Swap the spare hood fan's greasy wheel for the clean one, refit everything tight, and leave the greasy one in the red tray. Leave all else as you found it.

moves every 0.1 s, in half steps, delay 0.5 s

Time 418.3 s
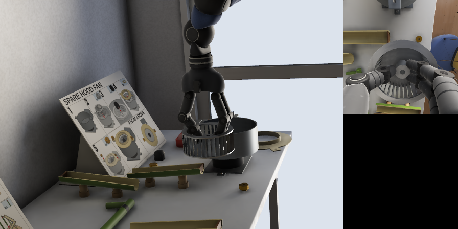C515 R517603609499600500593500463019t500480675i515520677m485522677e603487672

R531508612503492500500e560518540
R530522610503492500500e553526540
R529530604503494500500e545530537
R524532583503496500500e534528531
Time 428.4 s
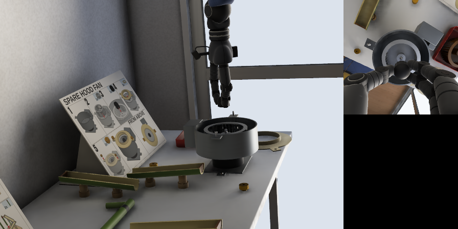C515 R533598665500600500490500600023t500477675i515522677m485522677e638485688

R500548500
R501550498
R500546497
R501540496
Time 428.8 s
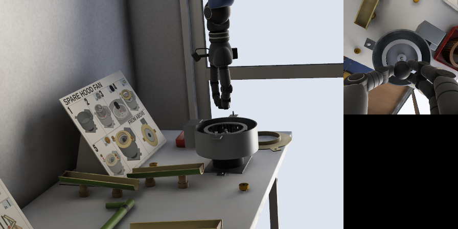C515 R533602665500600500490500600023t500477675i515522677m485522677e636487689

R502528497e491514506
R504518498
R501512498
R500510497e496522509
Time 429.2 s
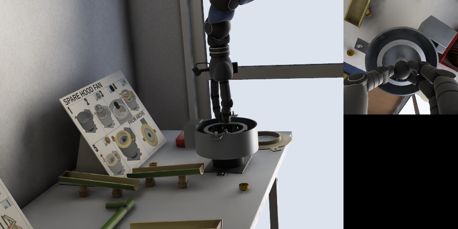C515 R532613665500600500490500600023t500477675i515522677m485522677e633492691

R500506497e498526513
Re497520510
Rt500518493i500487496m500486495
hold
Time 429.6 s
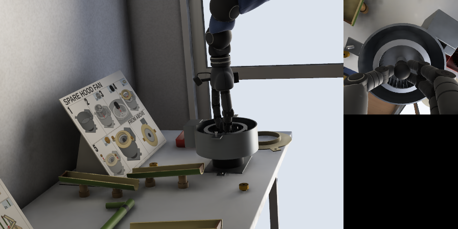C515 R533618665500600500491500600023t500477675i515522677m485522677e632494692

Rm500485495
R498502496500506500500
R498500496500542500500
R498500499500578500500
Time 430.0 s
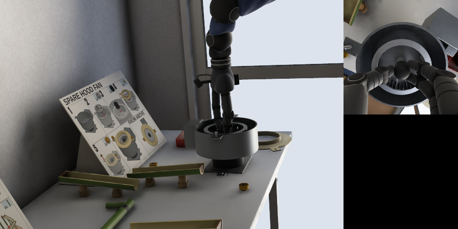C515 R533619665500600500491500600022t500477675i515522677m485522677e632497694

R498500499500596500500e500526514
R498500499500600500500
R497500498500600500500e501524513
R498500499502602501500
R497500500502602501500e501522513
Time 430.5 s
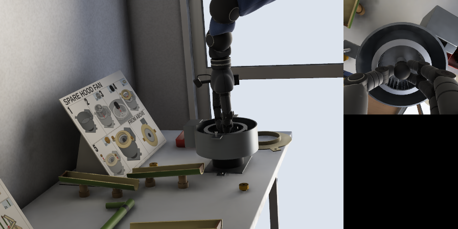C515 R533619665500600501511499599022t500477675i515522677m485522677e632499695

R497500500499602502500
R500500500500602500500e501524513
R500500500502600501500
R500500500502600501500e502522511
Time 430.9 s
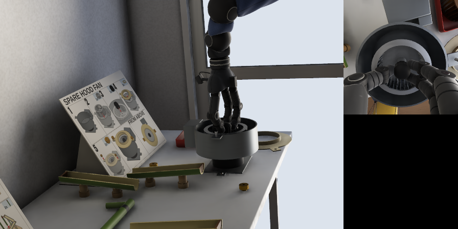C515 R532619665501600500574499567022t500477675i515522677m485522677e632503697

R500500500502600501500t500516494m500486496
R500500500502600501500e501520508
R500500500502598501500
R502500501502598501500
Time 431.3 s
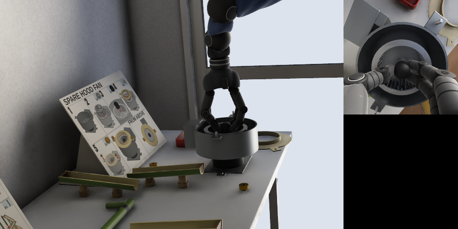C515 R532619666501600500600499498022t500477675i515522677m485522677e632507699

R503500500502598501500e503520510
R501500498502596501500
R501500498502596501500e501516508
R501500498502598501500i500488497
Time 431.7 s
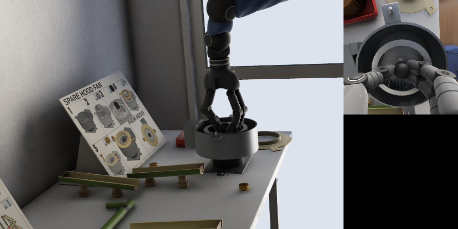C515 R532619666501600500573500432022t500477675i515522677m485522677e632510701

R502500497502596501500e500506503
R501500498500592500500e502486494
R502500497501590498500t500516494m500487496
R502500497503592500500t500515494i500489497e499506502
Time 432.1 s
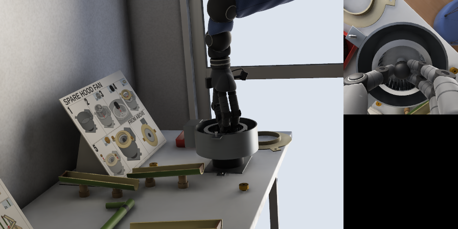C515 R533619667500600500511500401022t500477676i515522677m485522677e633513702

R502500497503596500500m500488496
R502500497502596501500i500490497e497516505
R501500496500594500500
R501500496500590500500e495490494
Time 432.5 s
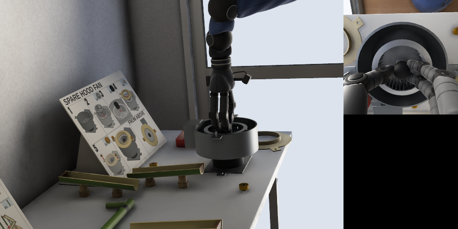C515 R533619666500600499445499416022t500477676i515522677m485522677e633512702

R501500496501568498500t500515495m500489497e496472488
R501500496501536498500e496474488
R501500498500514500500t500507498i500496499m500495499e499482492
R501500498500506500500t500500499i500501500m500500499
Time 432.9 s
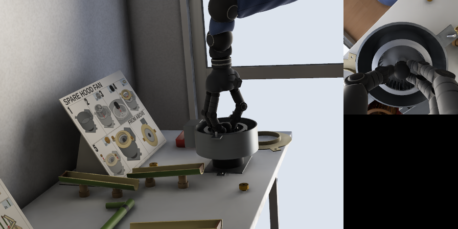C515 R533619666500600500404500471023t500477676i515522677m485522677e634515703

R501500498501480498500t500499500i500502500m500502500e497486493
R501500498501438498500t500497500i500503500m500503500
R501498498500412500500t500497500i500504500m500504500e500484493
R502498501500404500500t500494500i500507500m500507500
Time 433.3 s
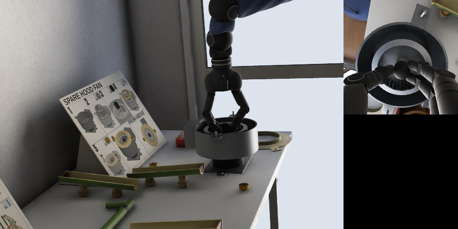C515 R533619666500600500401500511023t500476676i515522677m485522677e634509701

R500496500500402500500t500494500m500508500e499486492
R500496500500404500500m500506501
R498496499500404500500m500502501e497484490
R498496499500404500500
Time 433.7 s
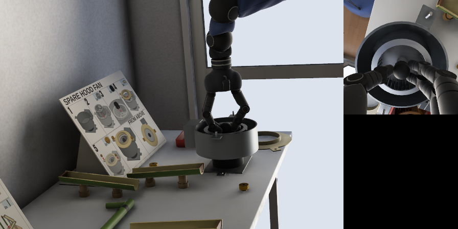C515 R533619666500600500401500483028t500473676i515524678m485524677e633505699

R498496496500404500500
R500498497500404500500e494486491
R498498499500406500500
R497496498500406500500e494482488
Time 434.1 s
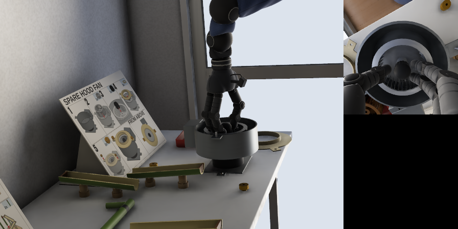C515 R533619667500600500437500422041t500467676i515531678m485532678e633502697

R498496496500404500500
R499496494500402500500e495482487
R501496496500402500500
R500496497500400500500e495480487
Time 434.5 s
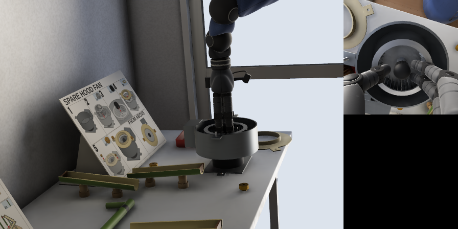C515 R533619667500600500504500400041t500467676i515531678m485531678e633498695

R499496494500400500500
R501496496500402500500
R501496496500400500500e496480485
R501498496500400500500
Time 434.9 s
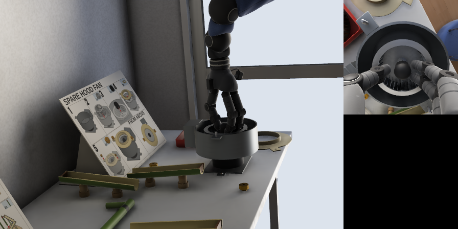C515 R532619666500600500569500428041t500467676i515531678m485531678e632493691

R500496493500400500500e494478481
R502496497500400500500
R502496497500402500500e496480482
R503496495500400500500
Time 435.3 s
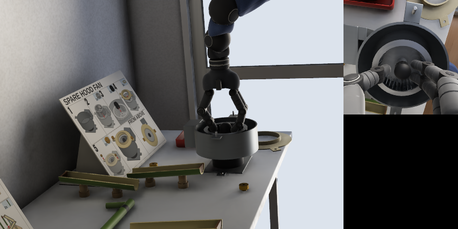C515 R532619666500600500600500494041t500467676i515531678m485531678e630488688

R503496495500400500500t500504501i500496501m500495500e494478481
R502498497498402499500t500510501i500491501
R502498497498404499500i500495500m500495500
R504496498500430500500t500506500i500494500m500495500e500500500
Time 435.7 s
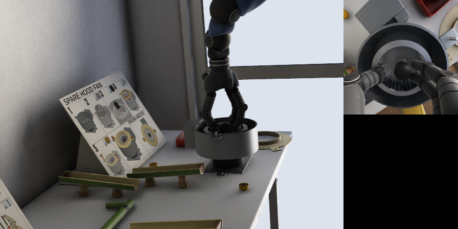C515 R532619666500600500577499564041t500467676i515531678m485531678e629483683

R502496497500468500500t500501500m500495500
Rt500505498i500496499m500497499
Rt500511496i500493498m500494498
Ri500494498m500495498
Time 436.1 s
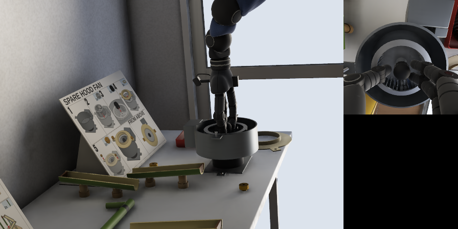C515 R532619665501600500513500599032t500473677i515526679m485527678e628477679

R500498497502526501500t500509497i500495498e507540535
R500498497502566501500t500509497i500494498m500494498e519594577
R500498500499592502500t500509497i500493498m500492498e517604580
R499498502500600500500t500510496i500491497m500491497
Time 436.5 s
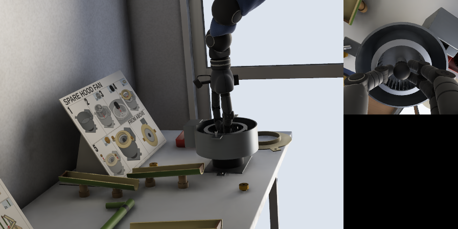C515 R533619665501600500490500600025t500476677i515523678m485525678e629478679

R498496499501602498500t500513495i500491497m500491497
R497496498503600500500
R498496499502602501500
R500496500502600501500t500513496i500491497e502524514
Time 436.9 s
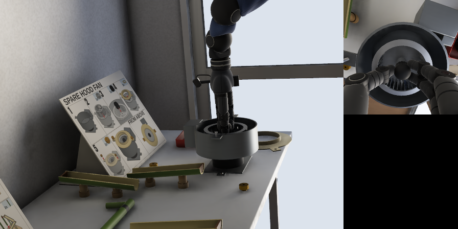C515 R532619665500600500530500596024t500477676i515522678m485524678e632491690

R500496500500600500500i500490497m500490497
R500496500500598500500t500514495e499522512
R500498500502594501500
R501496498502592501500t500512495m500491497e501512506
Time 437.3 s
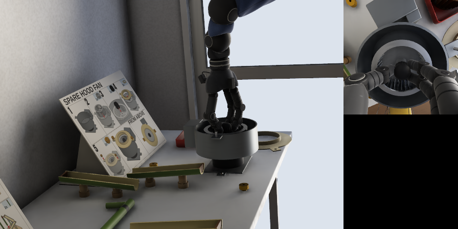C515 R532619666500600500587500549023t500477676i515522678m485524678e632498695

R501496498500590500500e500502500
R501496498500594500500t500511496i500491497
R501496498502598501500e500518510
R501496498502598501500t500512496
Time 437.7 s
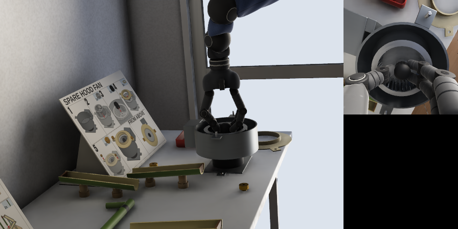C515 R532619666500600500598500479023t500478676i515522678m485524678e632502697

R501496498500596500500i500490497
R501496498500594500500e500520510
R501496498502596501500
R502496497502596501500e501518508
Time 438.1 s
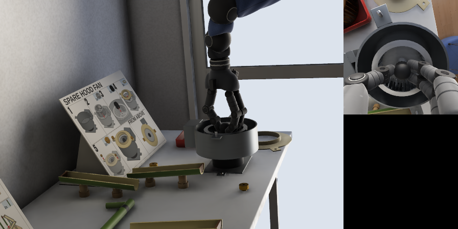C515 R532619667500600500561500421023t500478676i515522678m485524678e633504698

R501496496500594500500
R501496496500596500500e500518507
R501496496502596501500
R501496496502596501500e498518506
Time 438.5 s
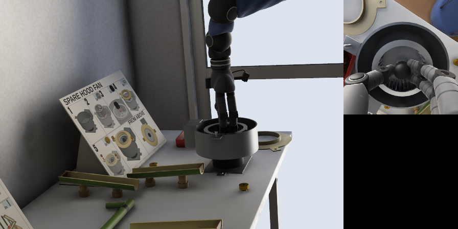C515 R533619667500600500494500400023t500478676i515522678m485524677e633508700

R500496497500594500500t500511496i500491497m500492498
R500496497500594500500e498516506
R500496497502596501500
R500496497502580501500e498510503
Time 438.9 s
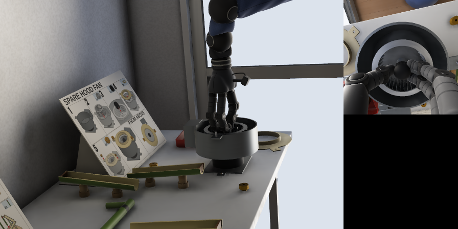C515 R533619666500600500430500429023t500477676i515522678m485524677e633511701

R500496497500544500500e498498499
R500496497500516500500t500506498i500495499m500496499e499486494
R500496497500506500500t500501500i500499500m500499500e500484493
R500496500500488500500t500499500i500502500m500501500e499472487
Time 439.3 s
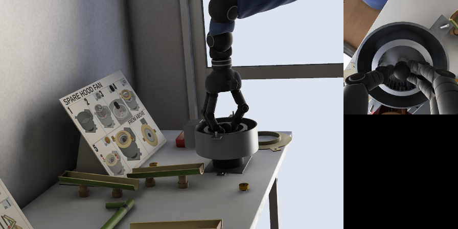C515 R534619666500600500400500491023t500477676i515522678m485524678e633514702

R500496500500452500500t500498500i500503500m500503500e500470486
R500496500500424500500t500497500i500504500m500505500
R500498500500412500500t500493500i500507500m500508500e501488496
R502498501500406500500t500492499m500506500
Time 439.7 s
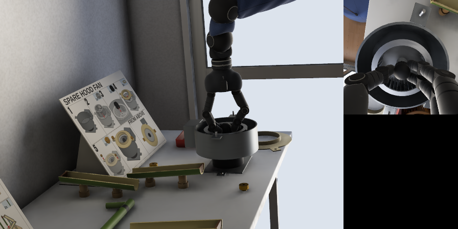C515 R533619666500600500401500513024t500476677i515522678m485524678e633511701

R500496500500404500500t500494499i500505500m500503500e500486493
R500496497500408500500t500498500
R500496497500410500500
R498498499500410500500
